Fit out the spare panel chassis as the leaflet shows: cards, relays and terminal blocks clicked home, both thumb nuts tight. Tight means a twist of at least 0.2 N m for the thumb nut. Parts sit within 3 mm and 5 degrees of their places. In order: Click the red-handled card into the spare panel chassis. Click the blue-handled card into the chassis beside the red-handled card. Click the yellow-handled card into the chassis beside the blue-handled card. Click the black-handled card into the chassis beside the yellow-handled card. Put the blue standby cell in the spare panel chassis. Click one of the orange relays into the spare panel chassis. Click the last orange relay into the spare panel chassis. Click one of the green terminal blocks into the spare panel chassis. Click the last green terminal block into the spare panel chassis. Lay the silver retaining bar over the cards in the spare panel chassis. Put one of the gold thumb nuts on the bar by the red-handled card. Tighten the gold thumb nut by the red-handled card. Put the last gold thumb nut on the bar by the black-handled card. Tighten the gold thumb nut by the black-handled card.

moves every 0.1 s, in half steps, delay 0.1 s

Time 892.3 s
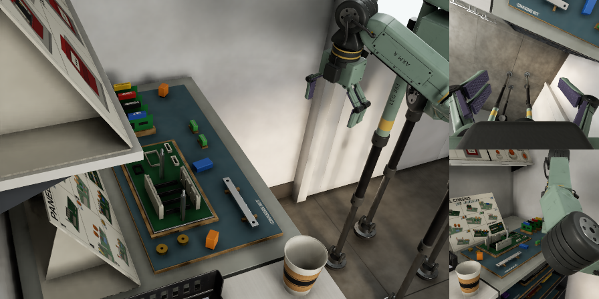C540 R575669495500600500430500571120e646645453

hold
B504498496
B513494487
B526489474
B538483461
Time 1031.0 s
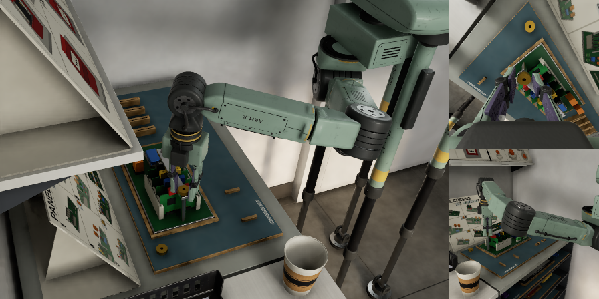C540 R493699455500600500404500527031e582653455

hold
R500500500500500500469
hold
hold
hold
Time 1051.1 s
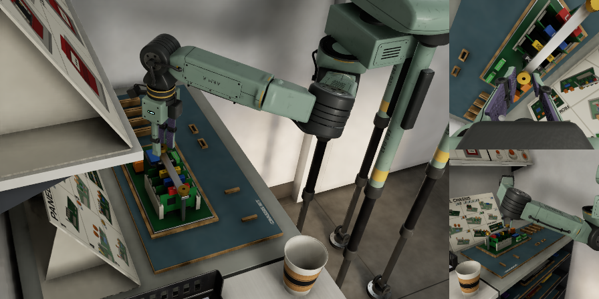C540 R477698489500600500468500405030e562646462

R500500500500378500500e504496501
R500500500500376500500e500502500
R500500500500378500500
R500500500500378500500e501504498
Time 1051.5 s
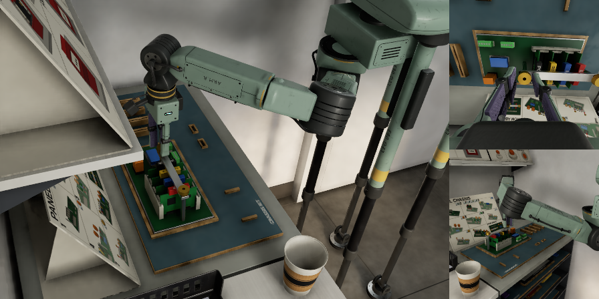C540 R477698489500600500554500416030e563645462

R502498501500376500500e501502498
R502502501500378500500e499506498
R500500500500378500500e502498501
R499500502500376500500
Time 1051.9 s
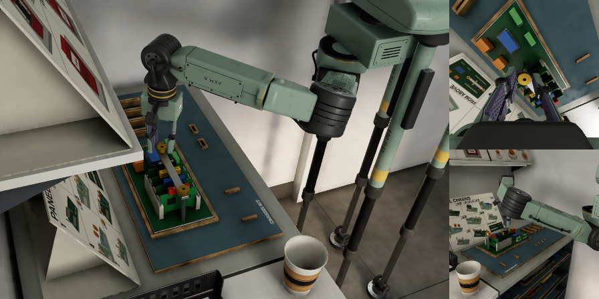C540 R477698489500600500599500489030e563645462

R500500500500376500500e499492504
R500500500500384500469e498502499
R498502499500426500500
R500500500500470500500
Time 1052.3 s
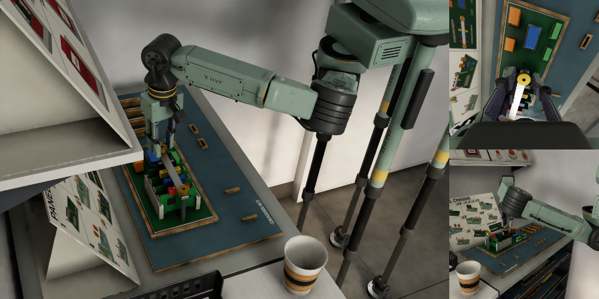C540 R477698489500600500572500570029e563644462

hold
hold
hold
hold
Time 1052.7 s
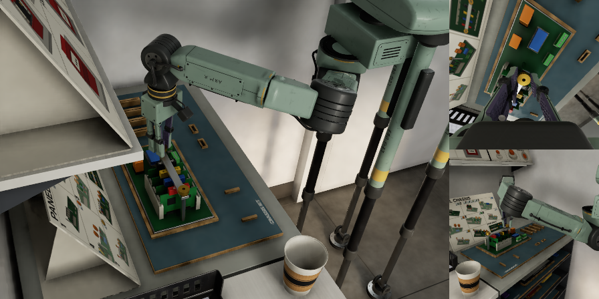C540 R477698489500600500562500578023e563644462

hold
R500500500500550500500
R500500500500600500500
R500500500500620500500
R498500499500624500500
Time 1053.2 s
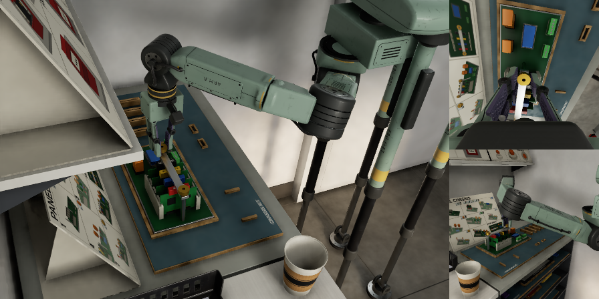C540 R477698489500600500591500542023e563646461

R498500499500622500500e490536491
R498500499500622500500
R498500499500624500500
R498500499500624500500e498504499
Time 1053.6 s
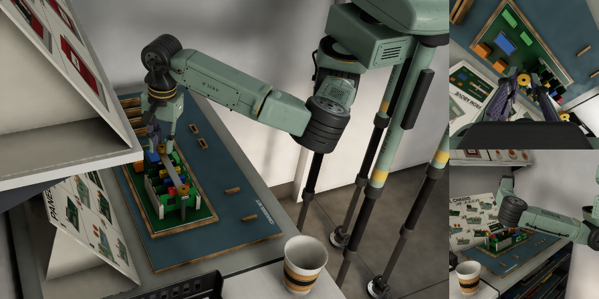C540 R478698489500600500590500456023e561653459

R496500499500624500500
R496500499500624500500e498502499
R496500499500622500500e501490502
R496500501500624500500
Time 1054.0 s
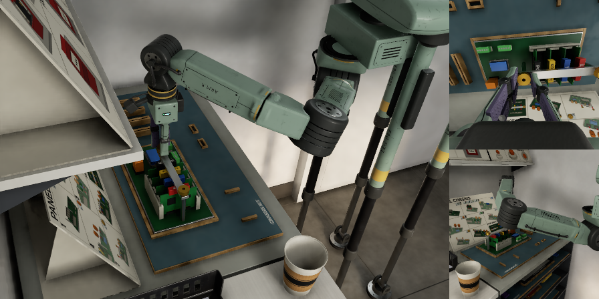C540 R478698489501600500523500403023e560655459

R496500501499626502500e498504499
R496500501502624501500e502496501
R498500501502624501500
R498500501500624500500e500500500
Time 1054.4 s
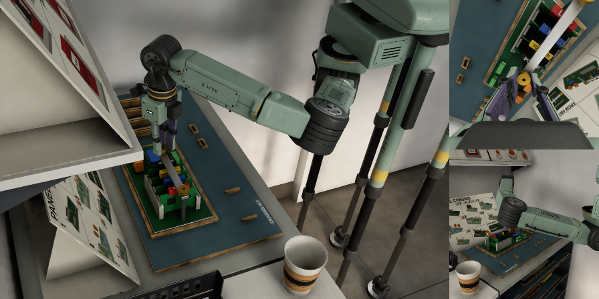C540 R477698489501600500438500422023e561654459

R498500501500624500500e502496501
R498500501500624500500
R498500501502626501500e500500500
R498500501502624501500e502494501
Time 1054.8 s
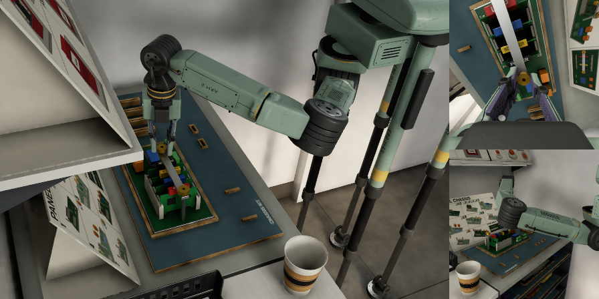C540 R477698489500600500401500512023e560655459

R499500502500622500500
R499500502500624500500e498498501
R499500502500624500500e499496502
R499500502500620500500
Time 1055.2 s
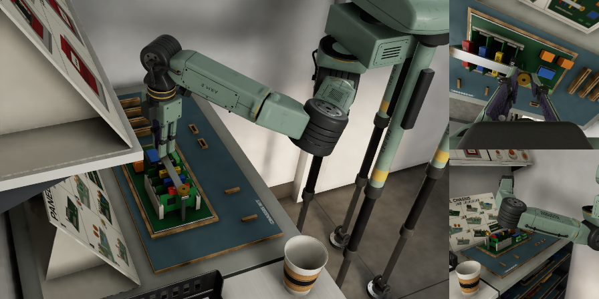C540 R477698489500600500438500579023e560655459

R499500502500622500500
R499500502500616500514
R499500502500574500508
hold
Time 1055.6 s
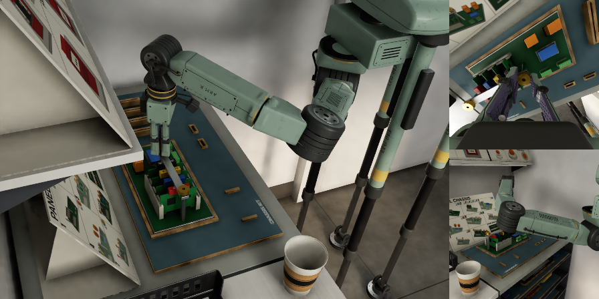C540 R477698489500600500517500599023e559658459

R500500500500504500500
hold
hold
hold
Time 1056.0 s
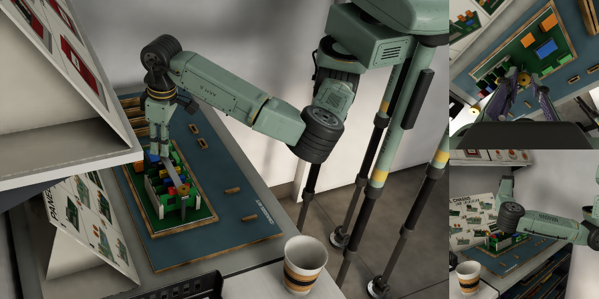C540 R477698489500600500522500598028e559659459

R500500500
R500500500500492500500
R500500500500450500500
R500500500500404500500
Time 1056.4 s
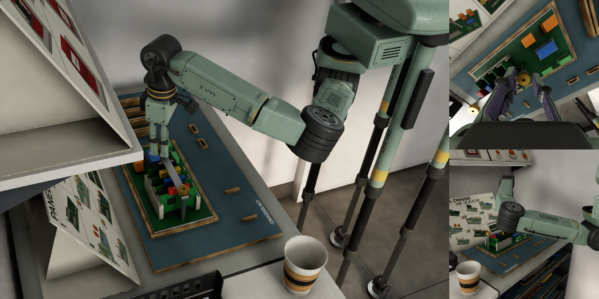C540 R477698489500600500516500599031e559659459

R500500500500382500500
R498500499499376502500
R498500499500378500500
R500498500500378500500e510462509
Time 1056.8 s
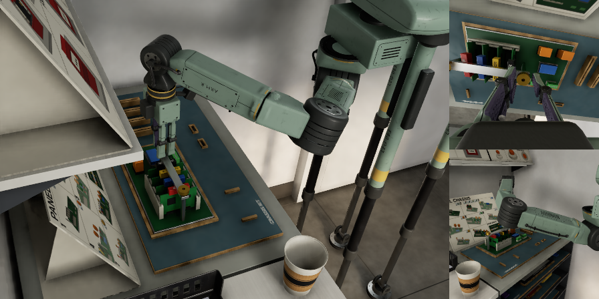C540 R477698489500600499436500577031e560654459

R500500500500380500500
R500500500499376502500
R500500500499374502500
R501500498500376500500e504494501
